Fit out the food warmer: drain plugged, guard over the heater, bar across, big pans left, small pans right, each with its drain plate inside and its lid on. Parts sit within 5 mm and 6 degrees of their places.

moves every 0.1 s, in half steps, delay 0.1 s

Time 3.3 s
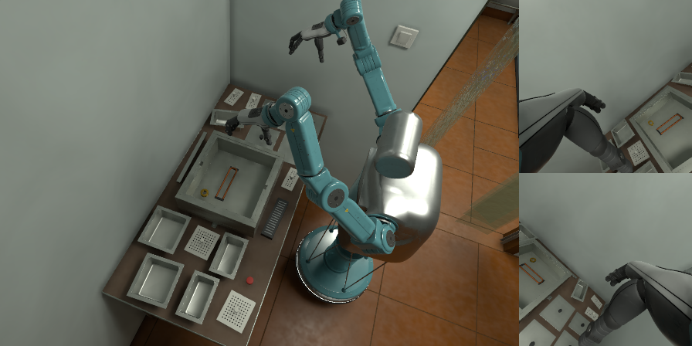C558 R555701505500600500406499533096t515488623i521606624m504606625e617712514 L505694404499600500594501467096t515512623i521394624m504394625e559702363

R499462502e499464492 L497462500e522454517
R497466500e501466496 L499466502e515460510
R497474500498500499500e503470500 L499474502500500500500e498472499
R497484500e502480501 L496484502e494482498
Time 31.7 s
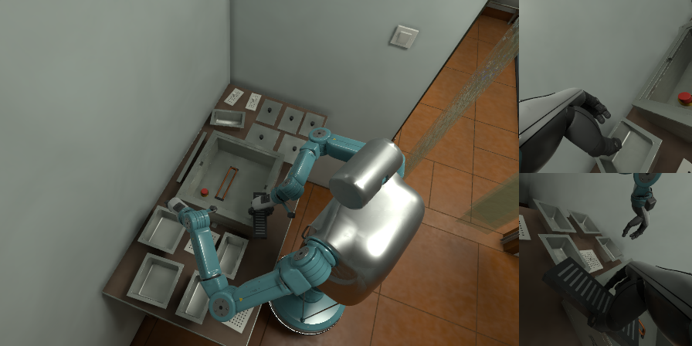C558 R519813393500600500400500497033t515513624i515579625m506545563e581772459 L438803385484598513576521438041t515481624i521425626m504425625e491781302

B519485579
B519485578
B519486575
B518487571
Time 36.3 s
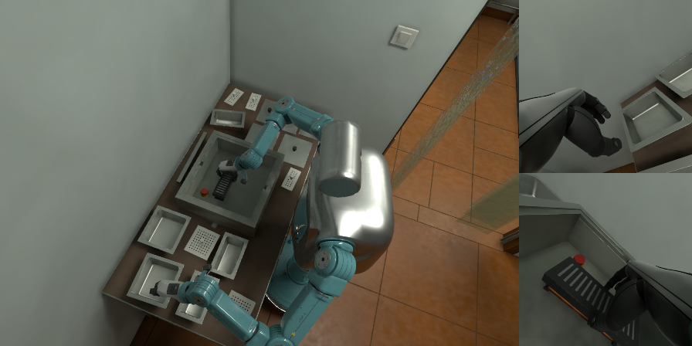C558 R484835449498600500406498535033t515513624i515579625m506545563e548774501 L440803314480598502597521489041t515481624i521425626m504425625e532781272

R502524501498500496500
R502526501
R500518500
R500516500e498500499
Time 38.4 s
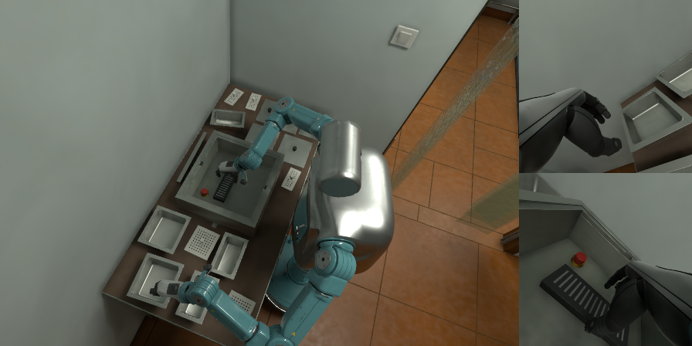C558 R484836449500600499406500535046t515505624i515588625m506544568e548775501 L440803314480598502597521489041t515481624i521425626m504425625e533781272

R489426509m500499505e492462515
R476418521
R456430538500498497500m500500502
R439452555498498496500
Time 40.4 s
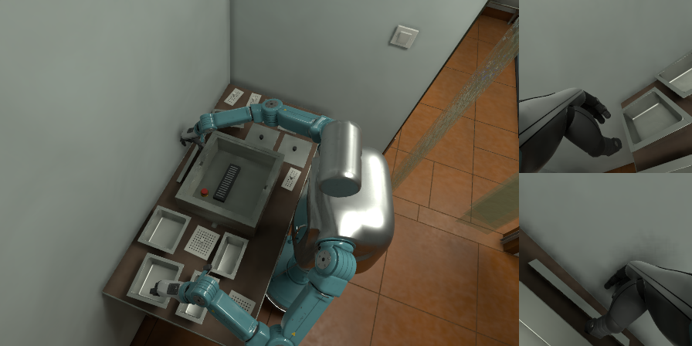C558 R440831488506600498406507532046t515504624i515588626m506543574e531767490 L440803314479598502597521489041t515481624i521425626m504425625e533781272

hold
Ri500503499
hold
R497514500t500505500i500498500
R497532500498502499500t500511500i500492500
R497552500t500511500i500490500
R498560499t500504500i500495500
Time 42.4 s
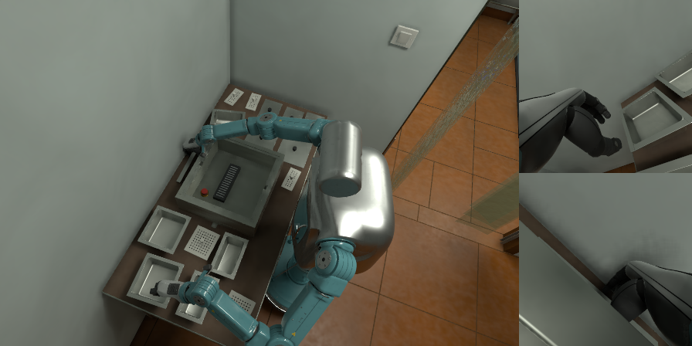C558 R439851488506600498406507533024t515519625i515574625m506543574e527775479 L440803314480598502597521489041t515481624i521425626m504425625e533781272

Rt500505500i500495500
R504506498500500497500t500505500
Rt500505500i500495500
Rt500505500i500494500
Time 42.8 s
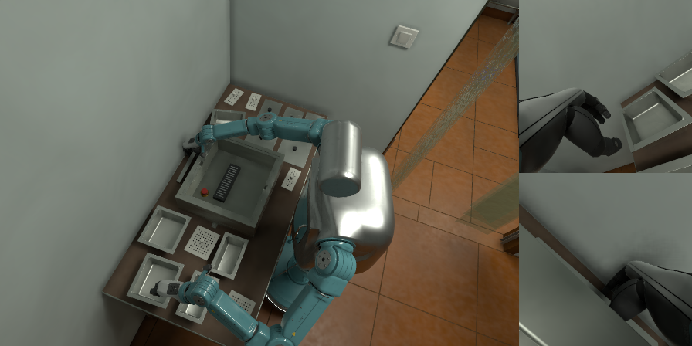C558 R439851488506600498406507533017t515525625i515571626m506543574e527775479 L440803314480598502597521489041t515481624i521425626m504425625e533781272

R503506500t500505500i500494500
Rt500504500i500493500
Rt500505500i501493500
Rt499505500i500498499
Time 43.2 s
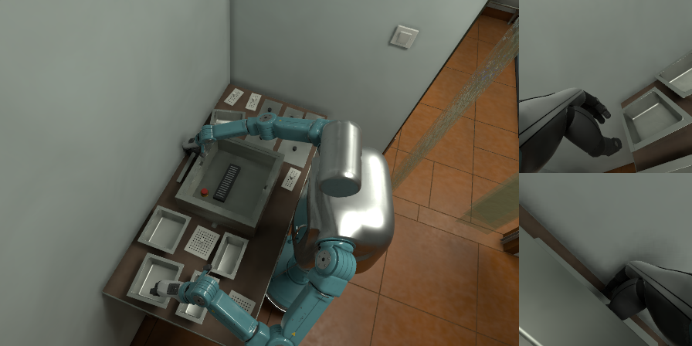C558 R439851488506600497406507533009t515531625i515567626m506543574e527775479 L440803314480598502597521489041t515481624i521425626m504425625e533781272

Rt500501500i501497499
Rt500505498i501490498m500500499
Rt501511496i502484496m500500497
Rt502515494i503481494
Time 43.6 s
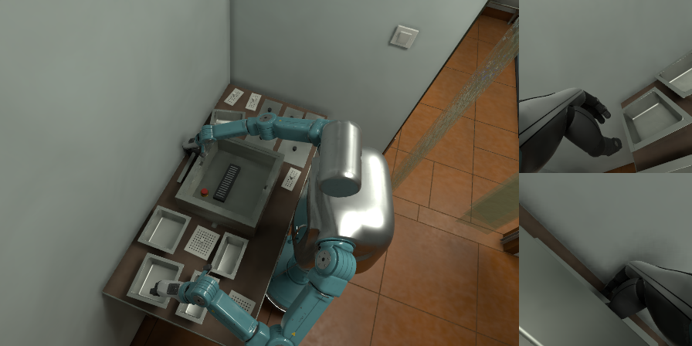C558 R439851488506600497406507533006t515533625i515564626m506544574e527775479 L440803314480598502597521489041t515481624i521425626m504425625e533781272

Rt502516494m500500497
Rm500500497
Rm500500497
Rm500500497
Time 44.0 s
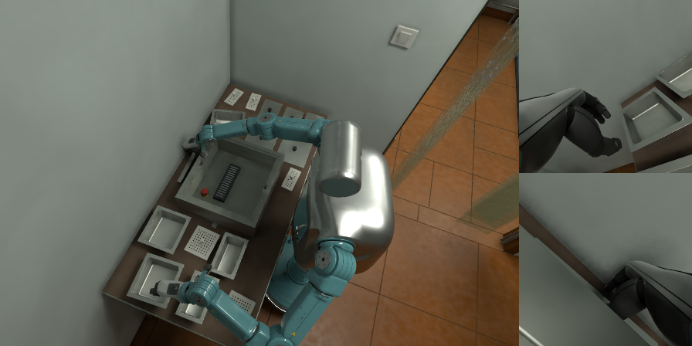C558 R439851488506600497406507533005t516534624i516563626m506544570e527775479 L440803314480598502597521489041t515481624i521425626m504425625e533781272

hold
Rt501515495m500500497
R504500498
R504492498m500500497
R503476500
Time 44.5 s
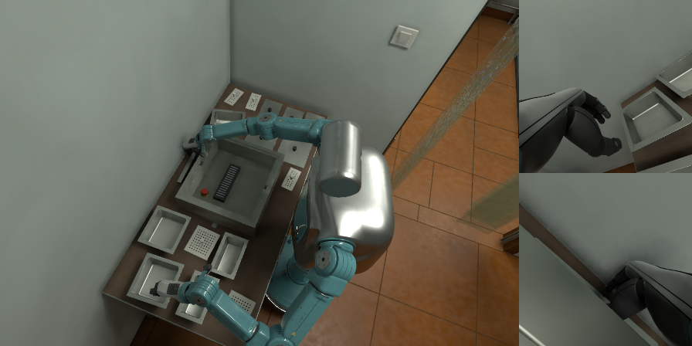C558 R439851488507600497406507533005t516533624i516563626m507544566e527775479 L440803314480598502597521489041t515481624i521425626m504425625e533781272

R499452502e508474533
R499426502t502516495m500501498e511462542
R500406500e513456546
R507394495
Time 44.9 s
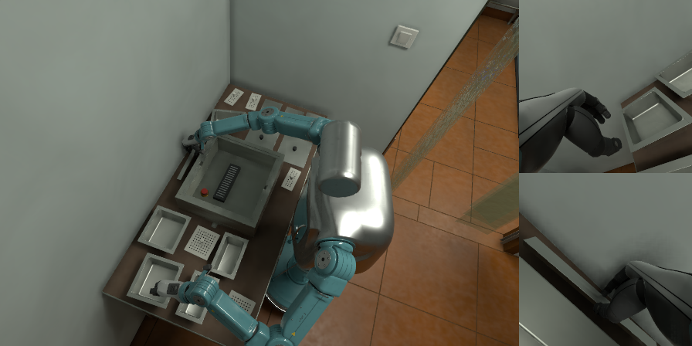C558 R440843488507600498406507533005t515533624i516563626m507544564e529771485 L440803314480598502597521489041t515481624i521425626m504425625e533781272

R519394485
R527412478498490499500
R528442477498476499500
R528468477498464499500
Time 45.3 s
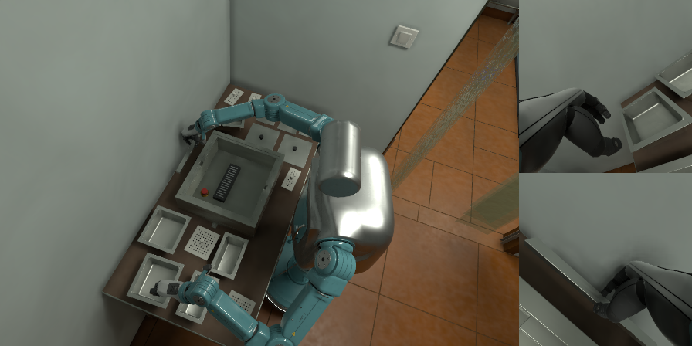C558 R443822485507600498405507531005t516533624i516563626m507545562e534763495 L440803314480598502597521489041t515481624i521425626m504425625e533781272

R532478475500460500500
R536482471500460500500
R540486469498462499500
R543490466498462499500
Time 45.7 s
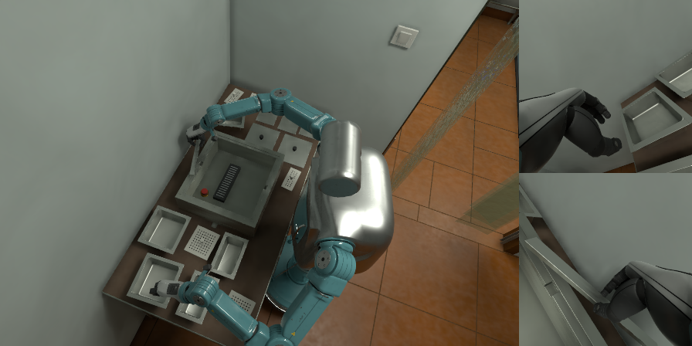C558 R450816480507600500400507504005t516533624i516563626m507545562e540761501 L440803314480598502597521489041t515481624i521425626m504425625e532781272

R544492464498462499500
R544494464498462499500e524490518
R546494466498462499500e522488517
R546492466500460500500
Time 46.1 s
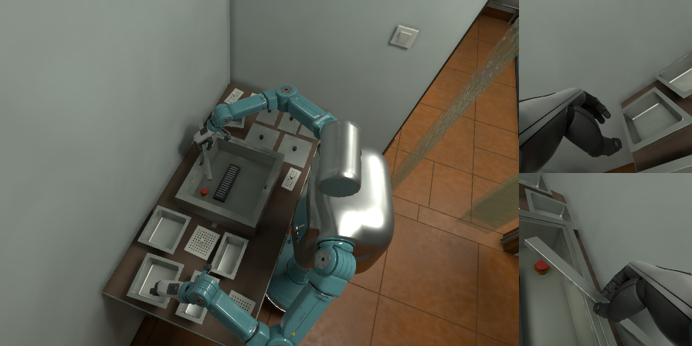C558 R459814473507600502403508476005t516533624i516563626m507545562e545759506 L440803314480598502597521489041t515481624i521425626m504425625e533781272

R544492464500460500500
R544492464498462499500
R544492464498462499500
R546492466498462499500
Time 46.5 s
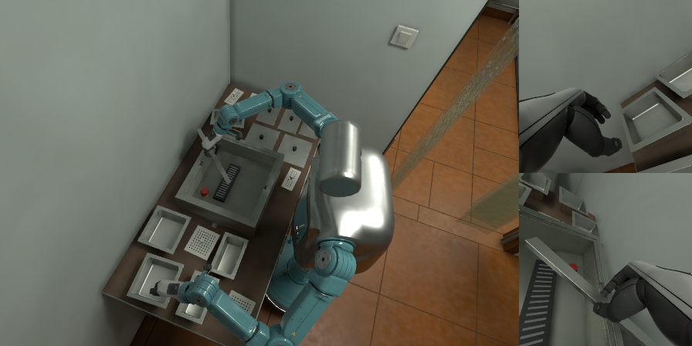C558 R469813466506600504414507450005t516533624i516563626m507545562e550758508 L440803314480598502597521489041t515481624i521425626m504425625e533781272

R547492464498462499500
R544492464500462500500
R544492464500460500500
R544494464498460499500
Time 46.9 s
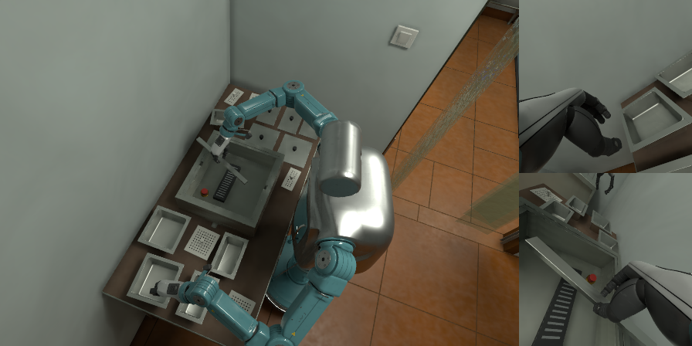C558 R478811458505600505431507428005t516533624i516563626m507545562e553758510 L440803314480598502597521489041t515481624i521425626m504425625e533781272

R545496467498462499500
R540500469500464500500
R534508474500468500500
R526522480498476499500
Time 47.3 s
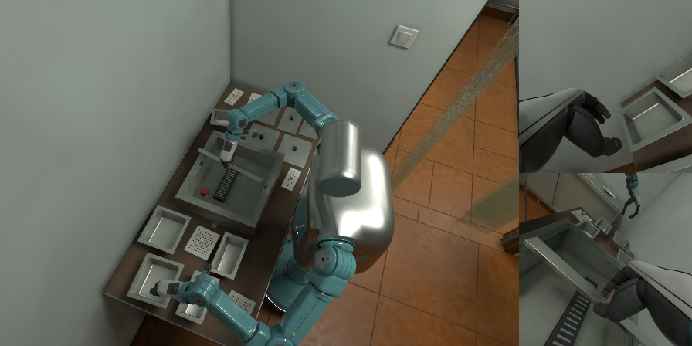C558 R487811451503600506455507411005t516533624i516563626m507545562e553758510 L440803314480598502597521489041t515481624i521425626m504425625e533781272

R516534488
R509530492
R503514497500500500500
R501504498
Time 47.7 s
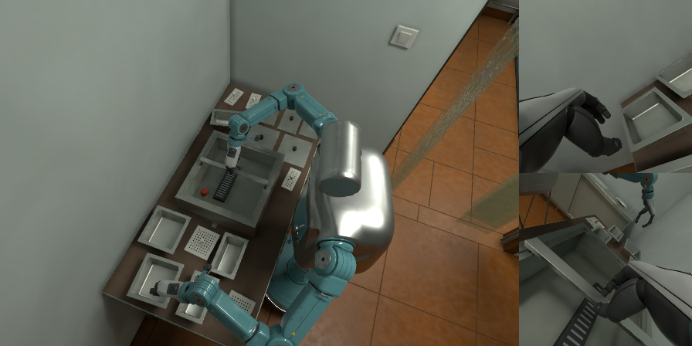C558 R491816448503600506464507407005t516533624i516563626m507545562e554761510 L440803314480598502597521489041t515481624i521425626m504425625e533781272

hold
hold
hold
R500502500489500504500
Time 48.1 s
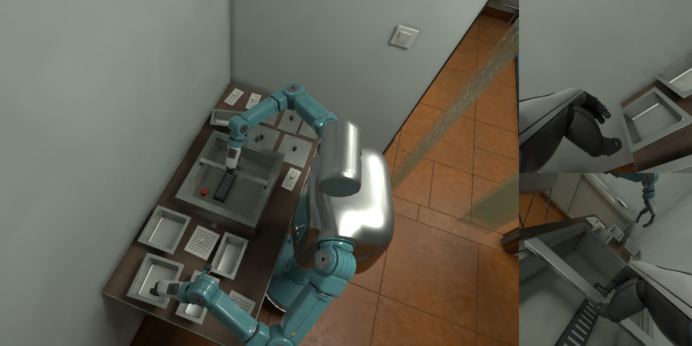C558 R491817448503600506465507407005t516533624i516563626m507545562e553761510 L440803314480598502597521489041t515481624i521425626m504425625e533781272

R500506500478500507500
R502508501474500509500e529502512
R502508501472502510500
R500508500472502510500
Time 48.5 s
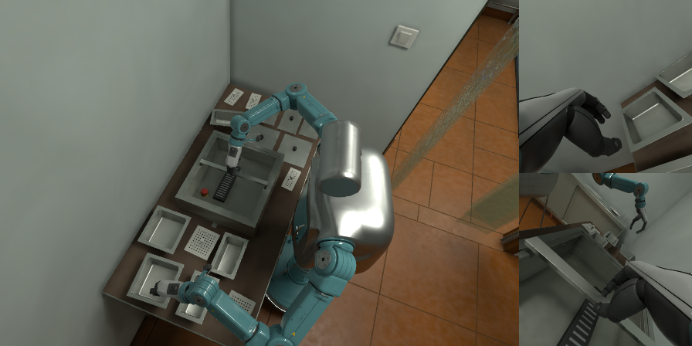C558 R492818447499600494465494407005t516533624i516563626m507545562e557762511 L440803314480598502597521489041t515481624i521425626m504425625e533781272

R500508500474500509500t503516495i502484495
R500508500483500507500
R500508500
R499504502
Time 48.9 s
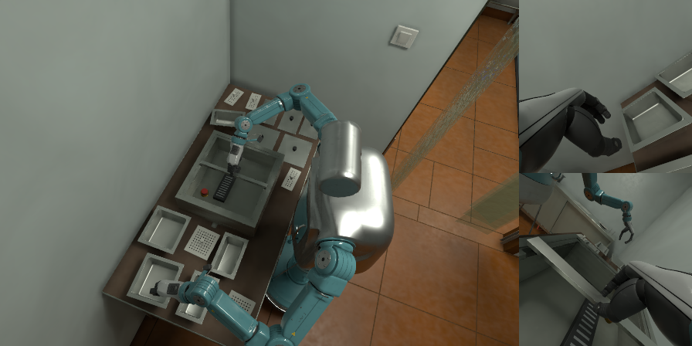C558 R491820447493597476465475410005t517534624i515563626m507545562e562764512 L440803314480598502597521489041t515481624i521425626m504425625e533781272

R496502502
R495500503
R493500502
R497504500502502504500
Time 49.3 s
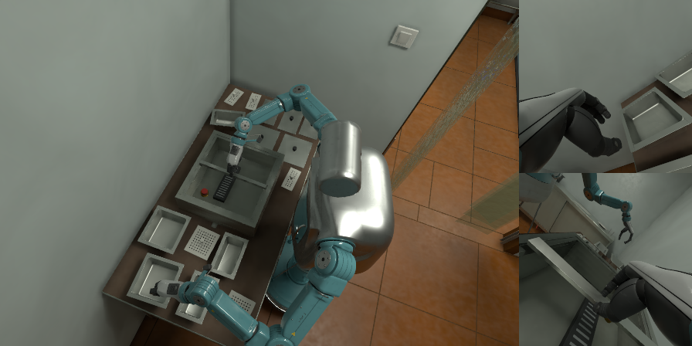C558 R491821447492597476465475410005t517534624i515563626m507545562e562765512 L440803314480598502597521489041t515481624i521425626m504425625e532781272

R501510498503502505500
R503510500
hold
R502498501
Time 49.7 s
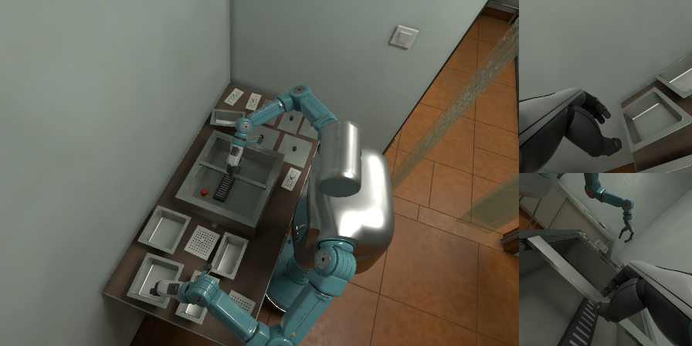C558 R490822447490597478465476410005t517534624i515563626m507545562e562765512 L440803314480598502597521489041t515481624i521425626m504425625e532781272

R502494501
R503494503
R503496505
R503500505
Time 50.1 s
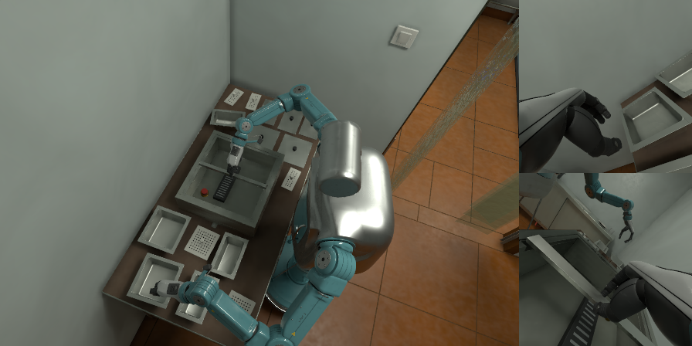C558 R491822447490597478465476410005t516534624i515563626m507545562e563765512 L440803314480598502597521489041t515481624i521425626m504425625e532781272

R503502505
R501502498512500495500
R498504493525500490500
R496506489530500489500
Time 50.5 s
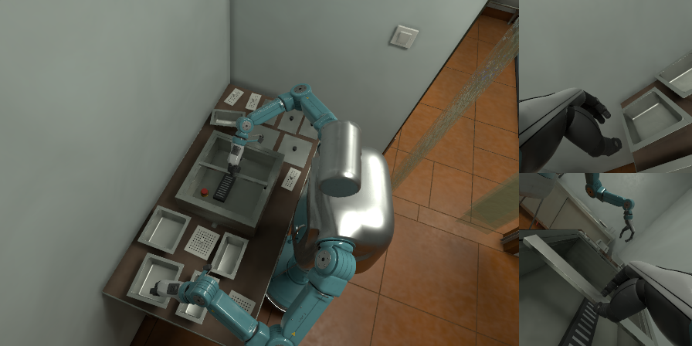C558 R491822448491598481465479409005t516534624i515563626m507545562e562764512 L440803314480598502597521489041t515481624i521425626m504425625e532781272

R497508492529500491500
R495510493525500490500
R497512495521502492500
R498512496512502495500
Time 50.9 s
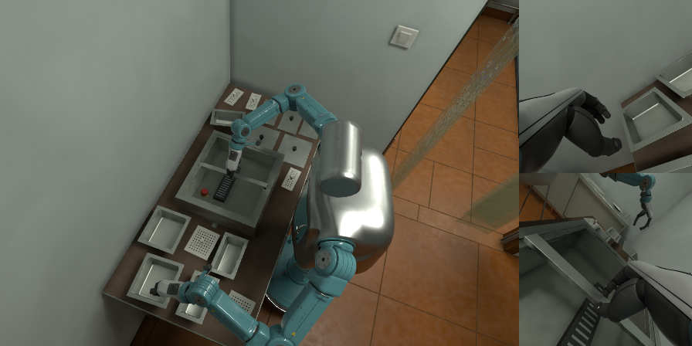C558 R491823447499600501464501407005t516534624i515563626m507545562e555763510 L440803314479598502597521489041t515481624i521425626m504425625e532781272

hold
hold
R500496500
R500482500
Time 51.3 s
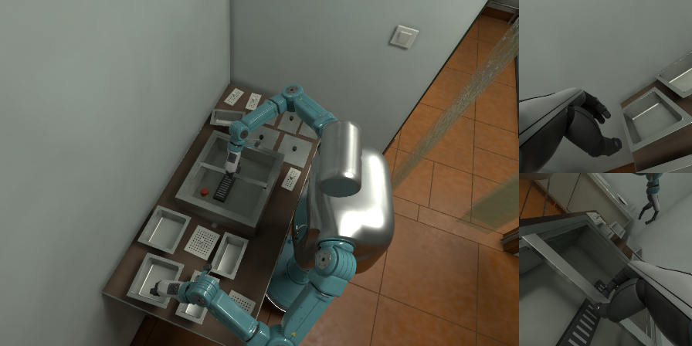C558 R491823447501600507463506407006t516533624i516562625m507545562e553763509 L440803314479598502597521489041t515481624i521425626m504425625e532781272

R500474500498498499500
R501472498
R500482500
hold
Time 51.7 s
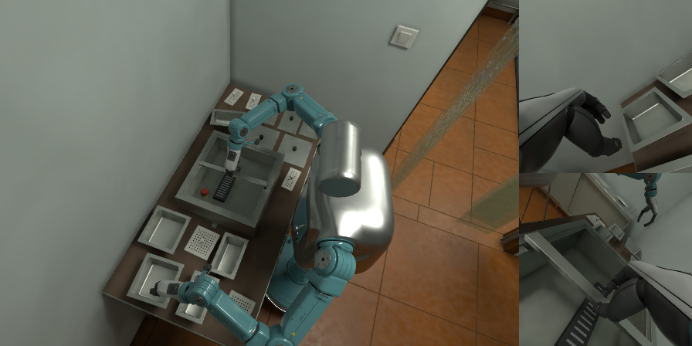C558 R491819447501600506465506407005t516533624i515562626m507545562e553762509 L440803314480598502597521489041t515481624i521425626m504425625e532781272

hold
Rt500516495
hold
hold
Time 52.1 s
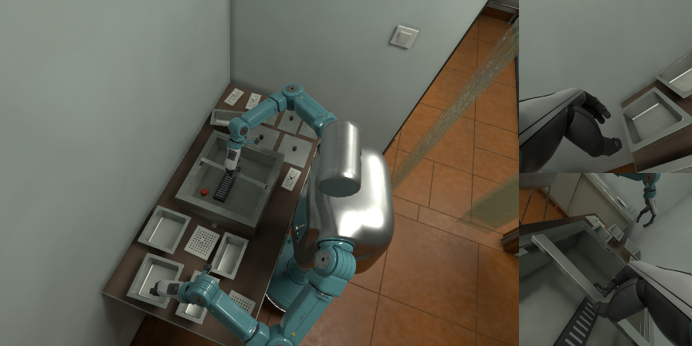C558 R491818447501600506464506407005t518533624i515563626m507545562e553761509 L440803314480598502597521489041t515481624i521425626m504425625e532781272

R503502500489496504500
R504504501476494506500e523500510
R503506503469492508500
R503508503468492509500
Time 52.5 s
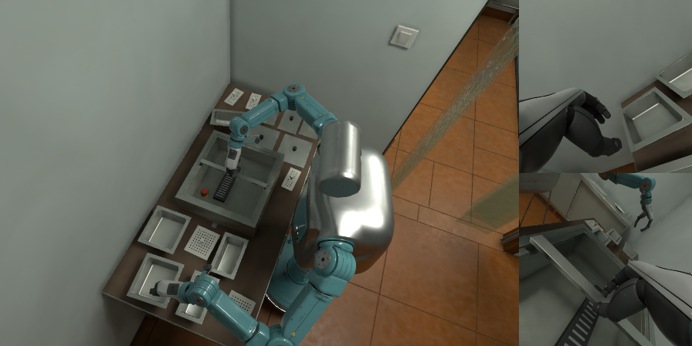C558 R491819446499600498467498406005t517533624i515563626m507545562e555761510 L440803314480598502597521489041t515481624i521425626m504425625e533781272

R503508503471494509500
R502506504474494509500
R500506503483496504500
R500508500
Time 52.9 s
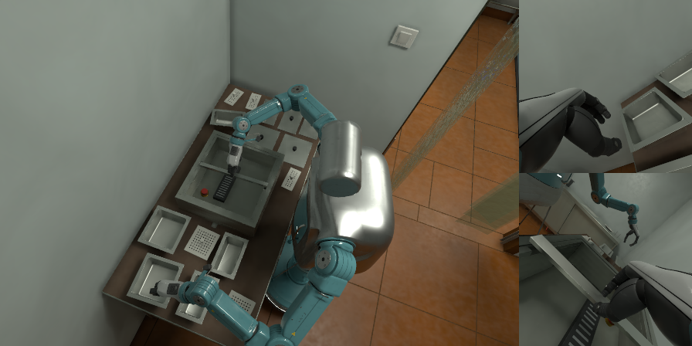C558 R491820446494597477472476407005t517533624i515563626m507545562e560765511 L440803314480598502597521489041t515481624i521425626m504425625e533781272

R498504499500500500500
R496502502
R495502503t500516495
R493502502500500503500
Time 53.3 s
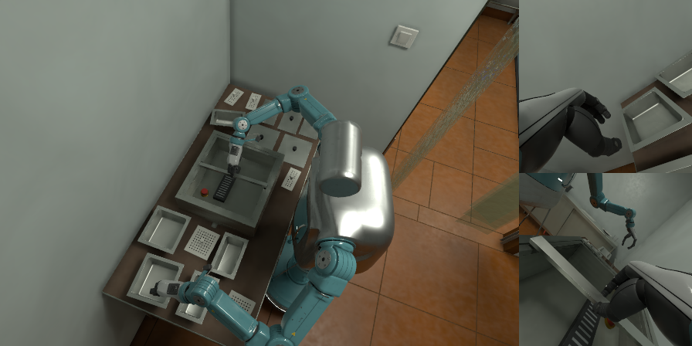C558 R491821446493596474473473408005t517533624i515563626m507545562e560766511 L440803314480598502597521489041t515481624i521425626m504425625e533781272

R497506500502500504500
R501512498502502507500
hold
R502504501
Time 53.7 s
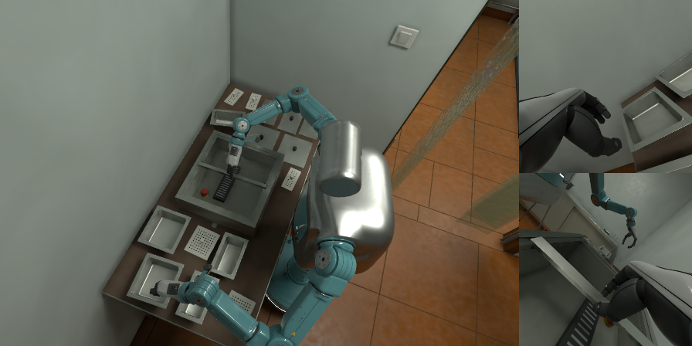C558 R490823446490596475473473407005t517533624i515563626m507545562e561766511 L440803314480598502597521489041t515481624i521425626m504425625e533781272

R502500501t499516494
R503498500
R503498503
R503498505
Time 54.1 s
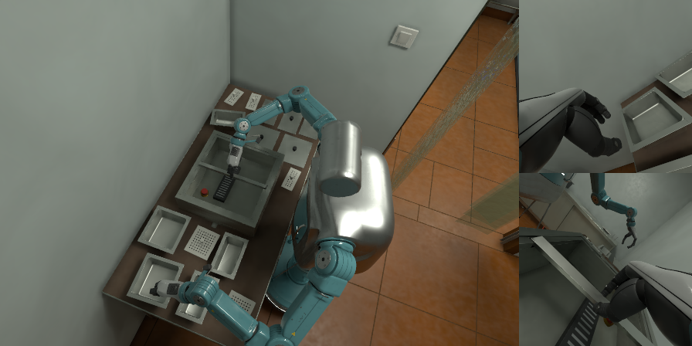C558 R490823447489596475473473408005t516534624i515563626m507545562e561766511 L440803314480598502597521489041t515481624i521425626m504425625e533781272

R502498507
R502500504501498498500
R501502498514498493500
R500504494525500490500
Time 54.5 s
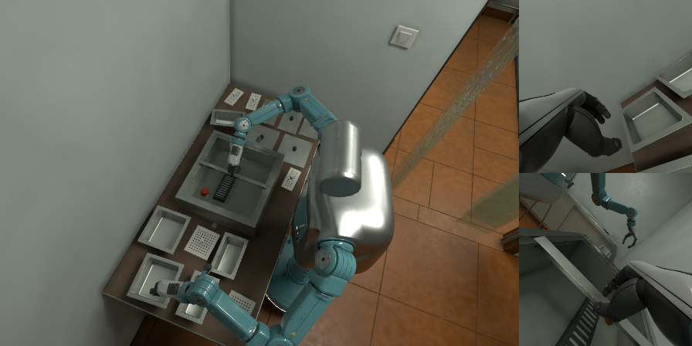C558 R491823448490597476473475407005t517534624i515564626m507545562e562766511 L440803314480598502597521489041t515481624i521425626m504425625e533781272

R498506493529500488500t499514495i503482494
R497506492528500490500
R497508492526500491500
R495508493522500493500
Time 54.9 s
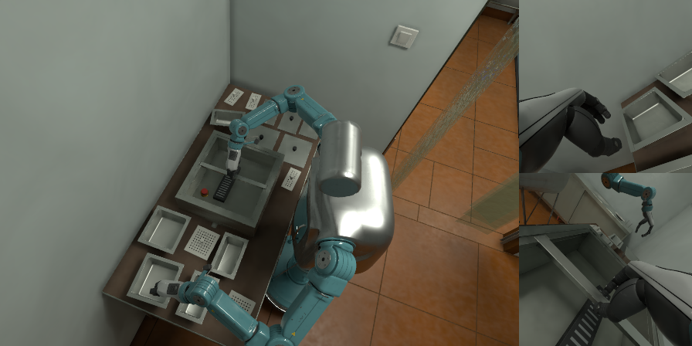C558 R491825447498600497472496404005t517534624i515563626m507545562e556764509 L440803314480598502597521489041t515481624i521425626m504425625e533781272

R498506496
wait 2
Rt499508498i501492498
R500504500t499500500i500499500
Rt500499500i500501500
R500500500t500499500i500502500
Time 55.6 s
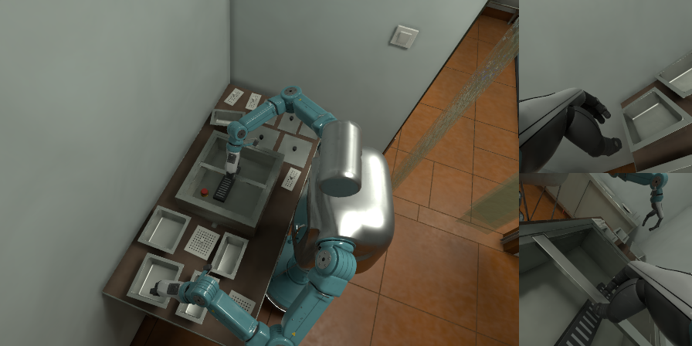C558 R490825446500600504472504404007t517532624i515563626m507545562e552764508 L440803314480598502597521489041t515481624i521425626m504425625e533781272

R500492500t500499500i500502500
R500484500t500498500i500503500e497486503
R500476500t500492500i500506500m500499504
R500466500t499493500
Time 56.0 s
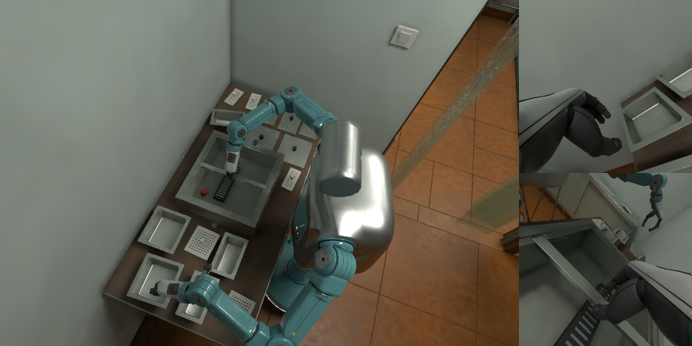C558 R490824446501600504472504404010t516530624i515565626m507545562e552763508 L440803314480598502597521489041t515481624i521425626m504425625e533781272

R501460498m500500507
R500454500m500500506
R500454500m500500506
R500458500m500499504
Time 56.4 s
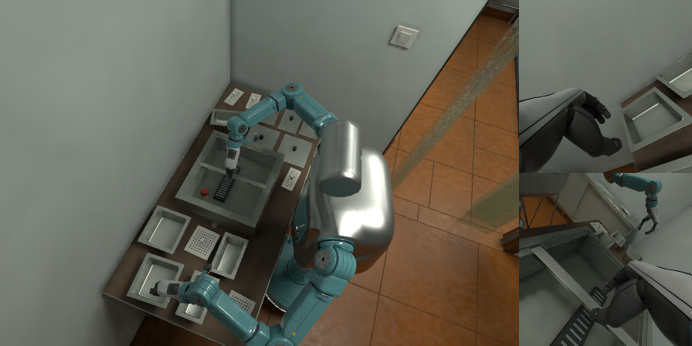C558 R491815446500600504472504404019t516523624i515571626m507544569e552759509 L440803314480598502597521489041t515481624i521425626m504425625e533781272

R500476500m500500502
R500492500m500500502
hold
R500500500
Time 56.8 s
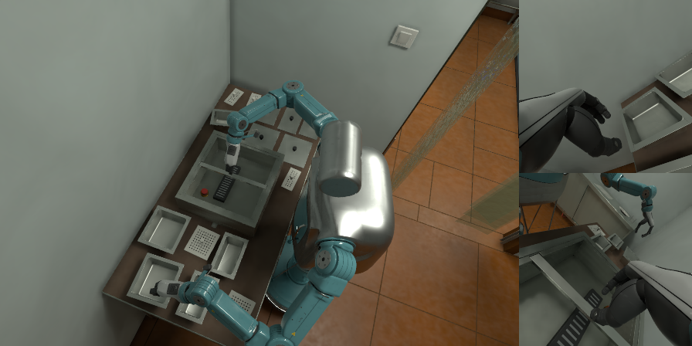C558 R491810446501600504472504404019t516523624i515571626m507543574e552758510 L440803314480598502597521489041t515481624i521425626m504425625e533781272

hold
Rt499499500i500502500
Rt499492502i501510502m499500509
Rt499479501i502521501m498514534
Rt500471499i502525499m497537547
Rt501474497i502524497m498558538
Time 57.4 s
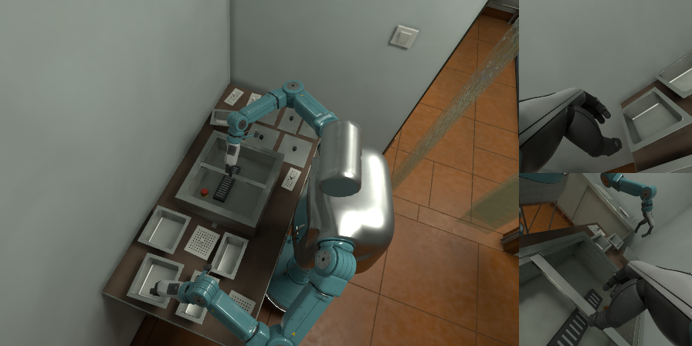C558 R491810446501600504472504404043t515509626i517586627m505548598e552758510 L440803314480598502597521489041t515481624i521425626m504425625e533781272

Ri504515497m500543517
Rt500493498m501526501
Rm500512499
hold
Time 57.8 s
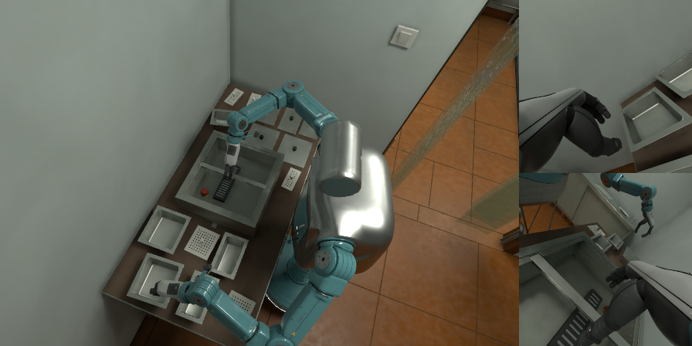C558 R491810446501600504472504404096t515489623i520605624m504601625e552758510 L440803314480598502597521489041t515481624i521425626m504425625e533781272

hold
R497484492500504500500t500511501i500490501m500492500
R490470481500510500500t500516502i500484502m500488500
R480480462499520502500t500516501i500485501m500488500
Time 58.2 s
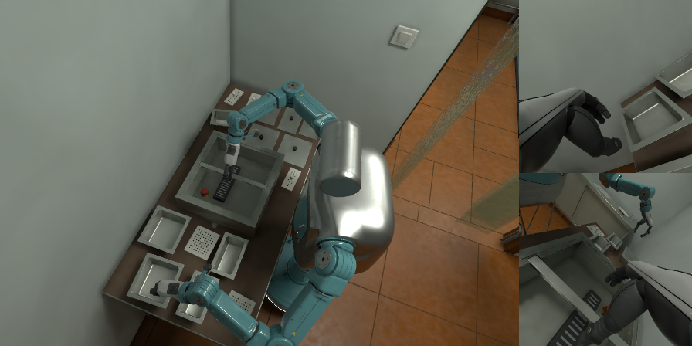C558 R490807445501600504470504405091t515494624i521599625m504601625e552757510 L440803314480598502597521489041t515481624i521425626m504425625e533781272

R472498447496530502500t500513500i500488500m500488500
R469510436495536503500t500512500i500490500m500488500
R467512434495540503500t500513500i500489500m500488500
R466514433495540503500t500512500i500489500m500488500
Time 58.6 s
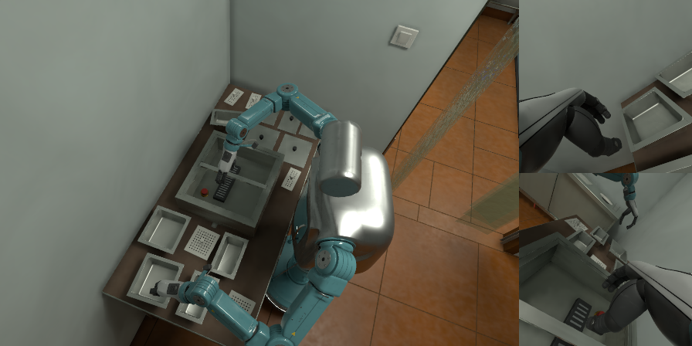C558 R484807434500600501449501414058t515511624i521583626m504585625e546759506 L440803314480598502597521489041t515481624i521425626m504425625e533781272

R466514433496538505500t500510500i500488500m500488500e456516465
R463514433496538505500t500509500i500494500m500488500
R459512435496540505500t500502500i500494500m500495500
R453514432496540505500t500503500m500495500
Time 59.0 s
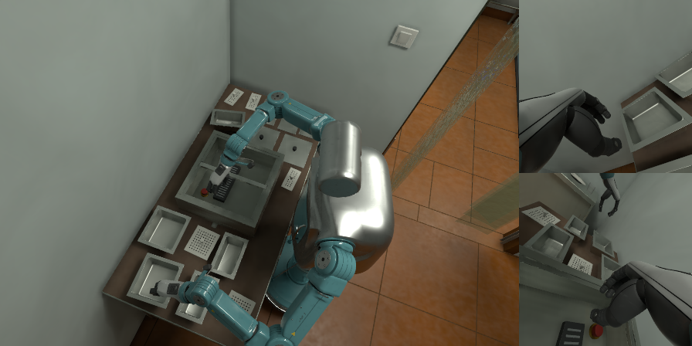C558 R476810419498600499427498431032t515524625i521571626m504570625e537763498 L440803314480598502597521489041t515481624i521425626m504425625e532781272

R446514429496538507500t500501499i500497499m500499499
R437516426498538506500t500507498i500495498m500497499
R430514425498540506500t500501500i500498500m500499500
R427514426498540506500t500505499i500496500m500498500
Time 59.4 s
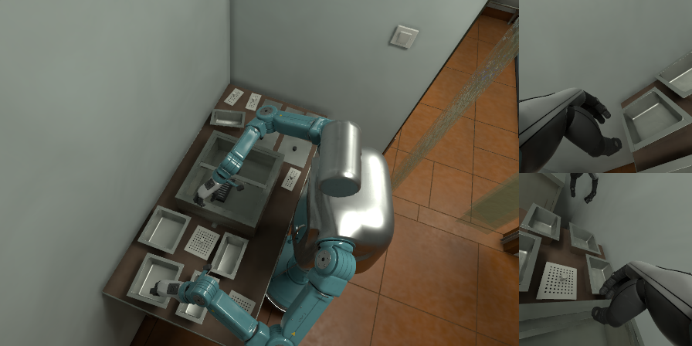C558 R464813404494600498411494455024t515528623i521565624m504568625e526769483 L440803314480598502597521489041t515481624i521425626m504425625e532781272

R427516426499540507500t501509498i500494499m500497499
R426516427499540507500t500499500i500502500m500500501e465504382
R427516428499538507500t500495502m500501501
R435524438499534507500t499494502
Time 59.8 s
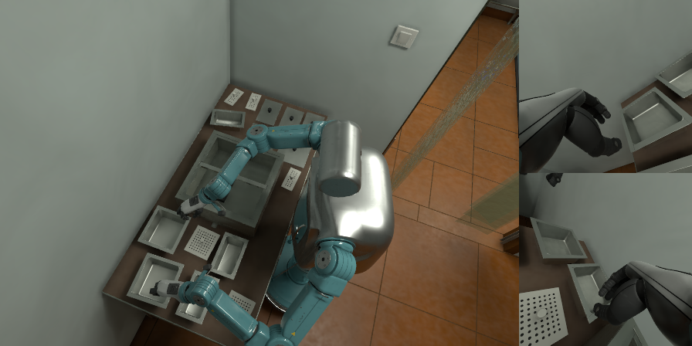C558 R448816388489599499402489482019t516531623i521564624m504566625e517772459 L440803314480598502597521489041t515481624i521425626m504425625e532781272

R448534450499530504500e491494394
R468542470500518503500e495488429
R482540487e499492465
R493526499e499498489
